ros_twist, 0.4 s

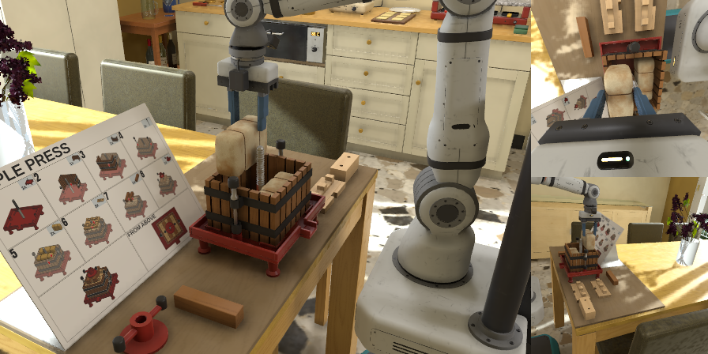R 447 101 264, 1 0 -100, -100 1 -1, 51. Camera -9 914 625, 40 -79 -46, -89 -46 0

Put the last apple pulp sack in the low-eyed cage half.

twist: {linear: {x: -0.002, y: 0.000, z: -0.061}, angular: {x: 0.00, y: 0.00, z: 0.00}}
gripper: {position: 0.038}
